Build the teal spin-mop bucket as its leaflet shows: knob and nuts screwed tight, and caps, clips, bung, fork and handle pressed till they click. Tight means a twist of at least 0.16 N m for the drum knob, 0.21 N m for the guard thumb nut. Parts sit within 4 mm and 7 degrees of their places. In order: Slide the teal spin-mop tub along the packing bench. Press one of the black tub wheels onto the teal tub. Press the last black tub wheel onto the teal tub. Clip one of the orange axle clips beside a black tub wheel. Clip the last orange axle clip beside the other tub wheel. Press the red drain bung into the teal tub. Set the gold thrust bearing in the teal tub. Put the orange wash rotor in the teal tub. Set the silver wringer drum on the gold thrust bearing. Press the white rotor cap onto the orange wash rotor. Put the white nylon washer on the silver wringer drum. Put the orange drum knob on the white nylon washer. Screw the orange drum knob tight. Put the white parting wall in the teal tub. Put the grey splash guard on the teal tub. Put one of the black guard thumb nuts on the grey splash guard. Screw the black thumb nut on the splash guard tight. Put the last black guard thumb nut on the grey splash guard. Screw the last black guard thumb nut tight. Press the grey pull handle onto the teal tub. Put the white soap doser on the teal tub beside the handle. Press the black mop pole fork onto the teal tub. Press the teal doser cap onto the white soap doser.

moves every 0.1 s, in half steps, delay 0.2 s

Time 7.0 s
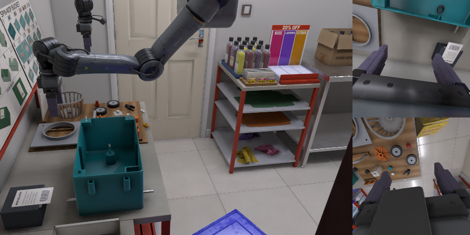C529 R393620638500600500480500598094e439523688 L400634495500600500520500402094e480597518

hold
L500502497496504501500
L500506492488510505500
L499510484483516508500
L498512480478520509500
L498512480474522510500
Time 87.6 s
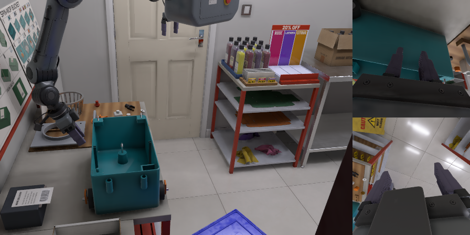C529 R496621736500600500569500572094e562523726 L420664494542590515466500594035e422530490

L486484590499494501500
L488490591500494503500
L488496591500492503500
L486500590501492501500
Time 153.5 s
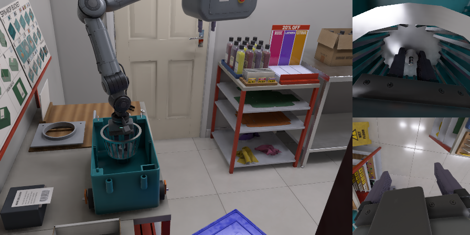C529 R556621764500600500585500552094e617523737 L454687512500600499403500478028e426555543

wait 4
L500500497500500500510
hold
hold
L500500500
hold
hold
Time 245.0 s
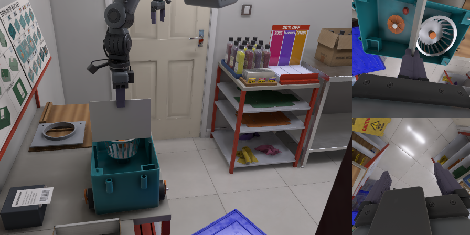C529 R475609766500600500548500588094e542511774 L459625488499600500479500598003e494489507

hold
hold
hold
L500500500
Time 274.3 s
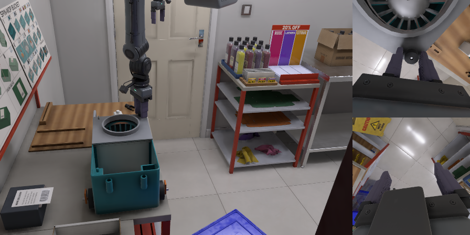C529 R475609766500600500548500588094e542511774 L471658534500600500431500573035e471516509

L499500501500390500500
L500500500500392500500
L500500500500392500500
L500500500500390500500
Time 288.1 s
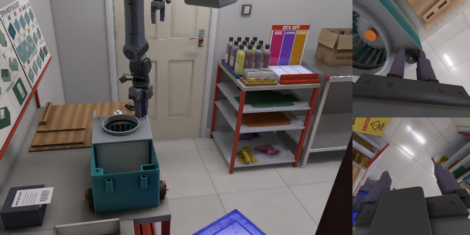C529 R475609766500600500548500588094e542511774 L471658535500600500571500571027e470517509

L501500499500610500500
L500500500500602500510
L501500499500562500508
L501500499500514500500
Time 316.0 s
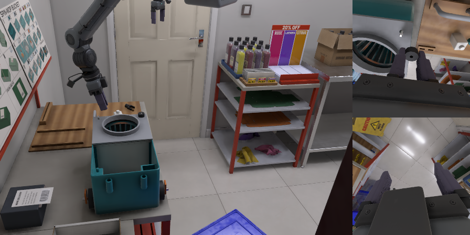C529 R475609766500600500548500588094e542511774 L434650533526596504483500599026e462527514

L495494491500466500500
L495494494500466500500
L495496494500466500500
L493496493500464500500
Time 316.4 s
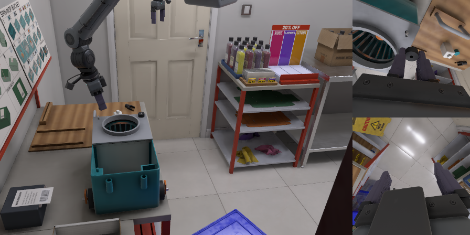C529 R475609766500600500548500588094e542511774 L432649531523597511457500590026e463524513

L493494493500464500500
L493494493500464500500
L492494494500464500500
L491494492500464500500
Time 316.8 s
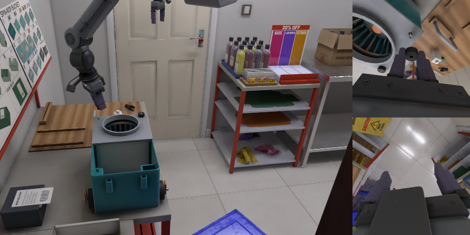C529 R475609766500600500548500588094e542511774 L431648529519597517434500575026e465522512

L492496491500464500500
L493496493500462500500
L493494493500464500500
L493494493500468500500e512494492
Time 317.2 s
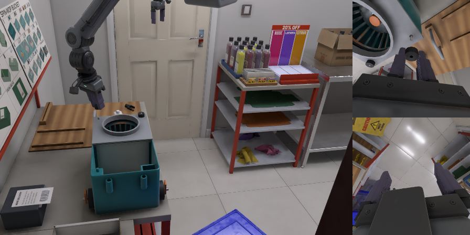C529 R475609766500600500548500588094e542511774 L429646528514597522416500554026e466519511

L495496494500474500500
L495498497500482500500
L497500497500490500500
hold
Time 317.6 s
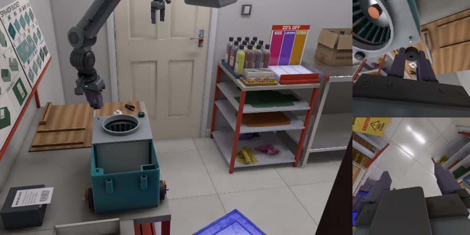C529 R475609766500600500548500588094e542511774 L428645526509597525406500533026e468517510

hold
hold
L503518500
L507536502
L507536502
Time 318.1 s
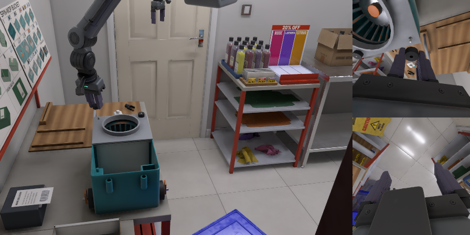C529 R475609766500600500548500588094e542511774 L428645526508597525405500530026e469517510

L504528499
L501514499
L501504501
hold
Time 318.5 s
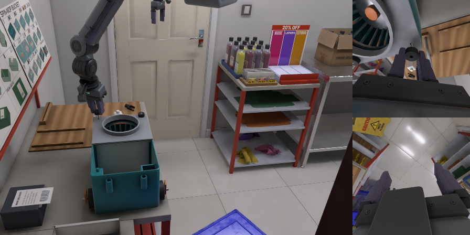C529 R475609766500600500548500588094e542511774 L429653526508597525405500530026e466522511

hold
L500502500
L500506500
L500510500
L499510499
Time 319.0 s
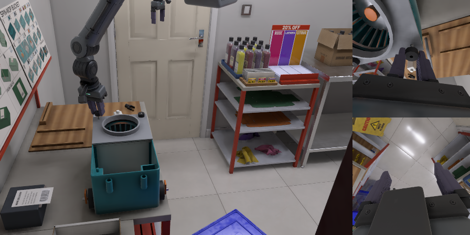C529 R475609766500600500548500588094e542511774 L429653526508597525405500530026e466522511

L500510500
L501510501
L500510500
L500510500
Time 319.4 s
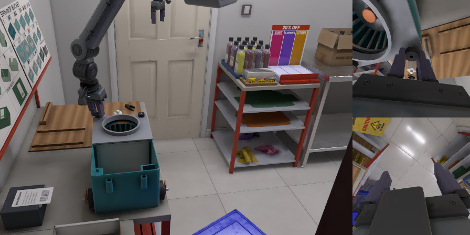C529 R475609766500600500548500588094e542511774 L429655526508597525405500530026e465524512

L500508500
L500500500
hold
hold
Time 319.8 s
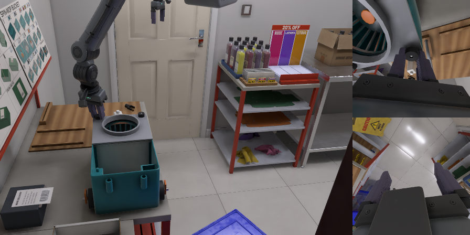C529 R475609766500600500548500588094e542511774 L429657526508597525405500530026e464525512

hold
hold
hold
L500500500500500500510
L500500500500500500509
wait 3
L500500500496500501500
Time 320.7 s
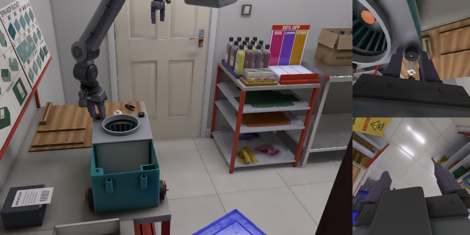C529 R475609766500600500548500588094e542511774 L429657526508597525405500530035e465525512

L499500499489500502500
L499500499486500505500
L501502499487500504500
L500502497487500504500
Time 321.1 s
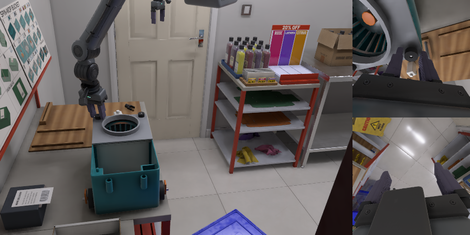C529 R475609766500600500548500588094e542511774 L429657526507598520405500531035e465524512

L499502499486500505500
L499502499486500505500
L499502499487500504500
L499500499487500504500
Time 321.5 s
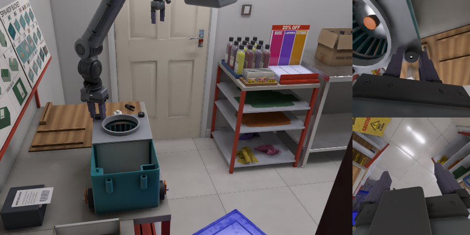C529 R475609766500600500548500588094e542511774 L429658526503600509405500530035e465523512

L499500499488500505500
hold
L501500499497500500500
hold
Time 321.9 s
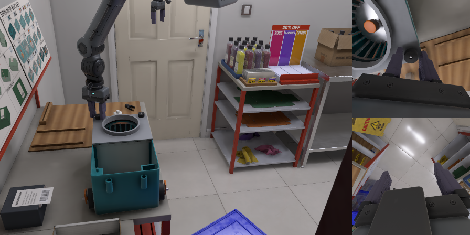C529 R475609766500600500548500588094e542511774 L428658525500600500405500530035e465523512

hold
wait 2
L500500500500456500500
L500500500500412500500
L500502500500400500500
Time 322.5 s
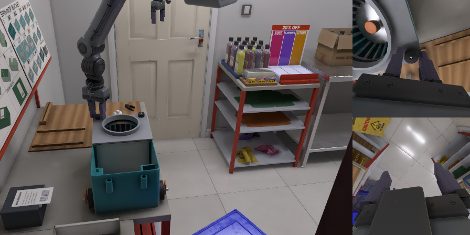C529 R475609766500600500548500588094e542511774 L428658525500600500405500530035e465523512

L500502500500400500500
L500500500500398500500
L500498500500398500500
L500500500500400500500
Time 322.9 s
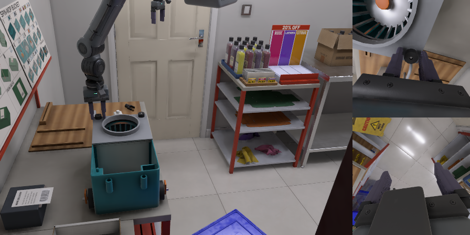C529 R475609766500600500548500588094e542511774 L428658525500600500408500460035e465524512

L500500500500398500500
L500500500499398501500
L500500500499398501500
L500500500500398500500
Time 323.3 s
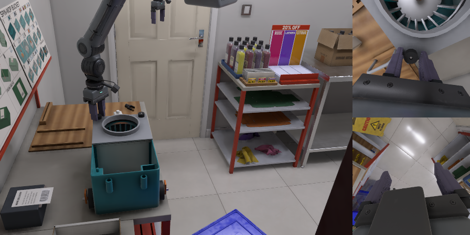C529 R475609766500600500548500588094e542511774 L429658525500600500463500407035e465524512

L500500500500400500480
L500500500500400500500
L501500501501406501500
L500500500501442501500
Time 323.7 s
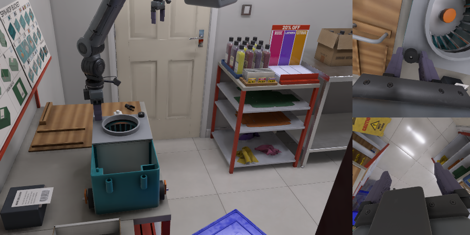C529 R475609766500600500548500588094e542511774 L428658525500600499539499408035e465524512

hold
hold
L500500500500500500500
hold
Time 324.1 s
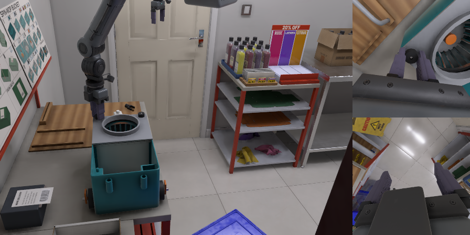C529 R475609766500600500548500588094e542511774 L429658525500600500575500434026e465523512

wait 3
L500500500500546500500
L500500500500594500500
L500500500500608500500
L500500500500608500500
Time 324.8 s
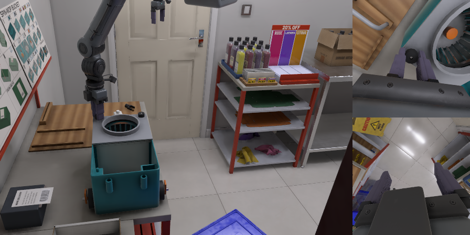C529 R475609766500600500548500588094e542511774 L429658525500600500557500418026e465523512

L500500500500608500500
L500500500500608500500
L500500500499610499500
L500500500499610499500
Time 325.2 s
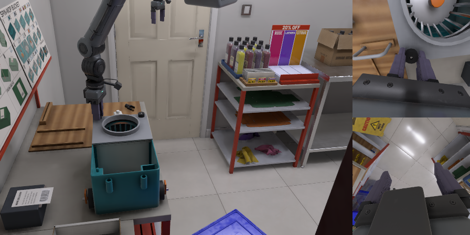C529 R475609766500600500548500588094e542511774 L429658525500600500478500403026e465523512

L500500500500608500500
L500500500500608500500
L500500500500610500500
L500500500500610500500
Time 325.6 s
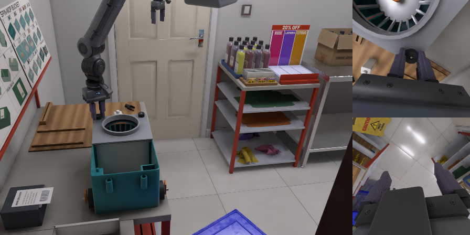C529 R475609766500600500548500588094e542511774 L429658525500600500413500451026e465523512

L500500500500608500500
L500500500500608500500
L500500500500608500500
L500500500500610500500
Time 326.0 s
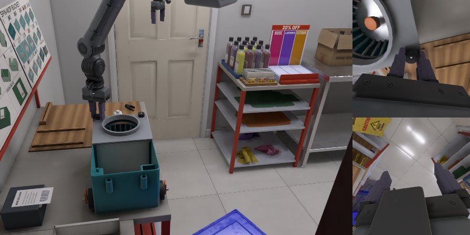C529 R475609766500600500548500588094e542511774 L428658525500600500405500532026e465523512

L500500500500610500500
L500500500500608500500
L500500500500608500500
L500500500500610500500
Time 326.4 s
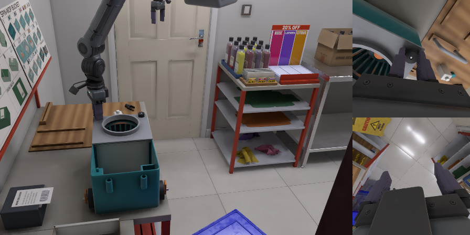C529 R475609766500600500548500588094e542511774 L428658525500600500461500592026e464523512

L500500500500610500500
L500500500500608500500
L500500500500608500500
L500500500500610500500
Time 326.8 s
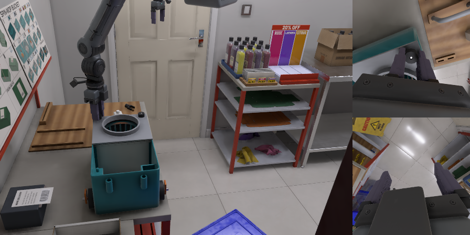C529 R475609766500600500548500588094e542511774 L428658525500600500542500591026e464523512

L500500500500610500500
L500500500500610500500
L500500500500608500500
L500500500500600500510
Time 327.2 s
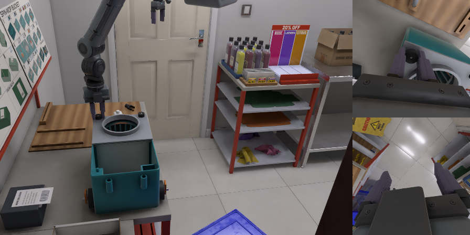C529 R475609766500600500548500588094e542511774 L428658525500600500596500529026e464523512

L500500500500564500509
L500500500500516500500
L500500500500458500500
L500500500500412500500
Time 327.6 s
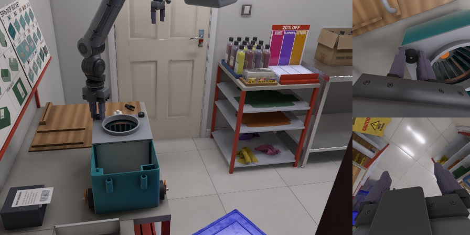C529 R475609766500600500548500588094e542511774 L428658525500600500596500471030e464523512

L500500500500394500500
L500500500500390500500
L500500500500390500500
L500500500500392500500
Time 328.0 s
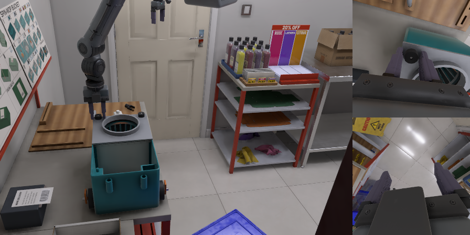C529 R475609766500600500548500588094e542511774 L428658525500600500594500535035e464523512

L500502500500392500500
L500502500500392500500
L500500500500390500500
L500498500500390500500
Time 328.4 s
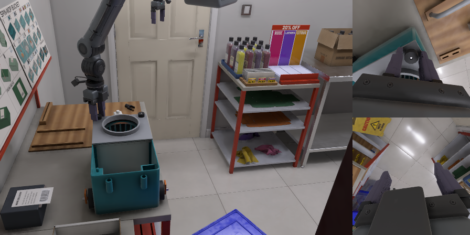C529 R475609766500600500548500588094e542511774 L428658525500600500537500593035e464523512

L500500500500392500500
L500500500500392500500
L500500500500392500500
L500500500500392500500
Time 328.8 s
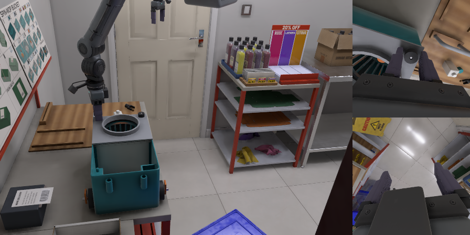C529 R475609766500600500548500588094e542511774 L428658525500600500455500589035e464523512

L500500500499392499500
L500500500499392499500
L500500500499390501500
L501500499499390501500
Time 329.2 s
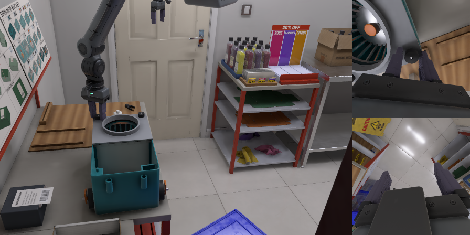C529 R475609766500600500548500588094e542511774 L428658525500600500404500527035e464524512

L500500500500392500500
L499500501501392501500
L500500500501390501500
L501500499500390500500
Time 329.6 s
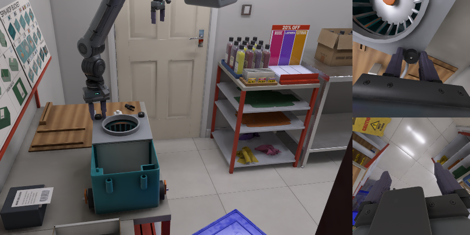C529 R475609766500600500548500588094e542511774 L428658525500600499416500446035e464524512

L500500500500392500500
L499500501500392500480
L500500500500392500500
L500500500500400500500
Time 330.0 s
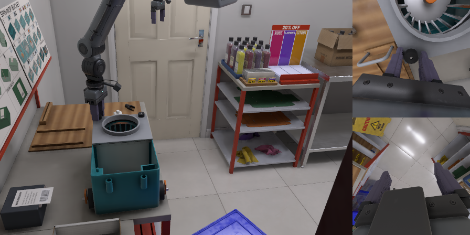C529 R475609766500600500548500588094e542511774 L429658525500600499484499401035e464523512

L500500500500438500500
hold
hold
L500500500500500500500
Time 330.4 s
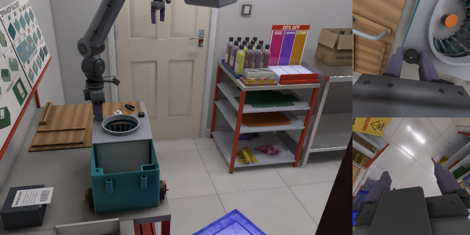C529 R475609766500600500548500588094e542511774 L428658525500600499541499409035e464524512

hold
hold
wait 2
L500500500500544500500
L500500500500586500500
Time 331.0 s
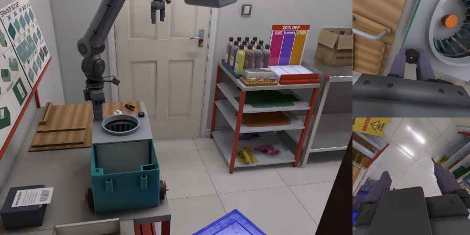C529 R475609766500600500548500588094e542511774 L428658525500600499541499409026e464524512

L500500500500600500500
L500500500500602500500
L500500500500602500500
L500500500500600500500
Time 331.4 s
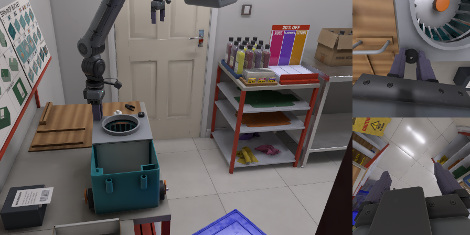C529 R475609766500600500548500588094e542511774 L428658525500600499491499400026e464523512

L500500500500600500500
L500500500500602500500
L500500500499602499500
L500500500499602499500
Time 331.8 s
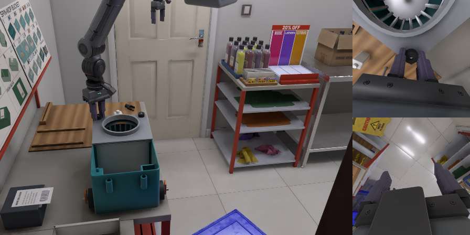C529 R475609766500600500548500588094e542511774 L428658525500600500423499436026e464523512

L500500500500600500500
L500500500500600500500
L500500500499602499500
L500500500499602499500
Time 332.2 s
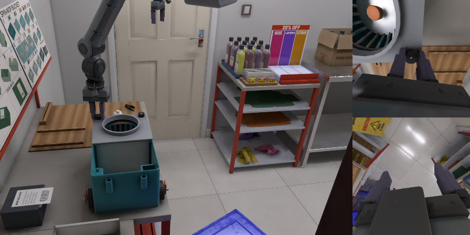C529 R475609766500600500548500588094e542511774 L428658525500600500400500508026e464523512

L500500500499602499500
L500500500499602499500
L500500500499602499500
L500500500499600499500
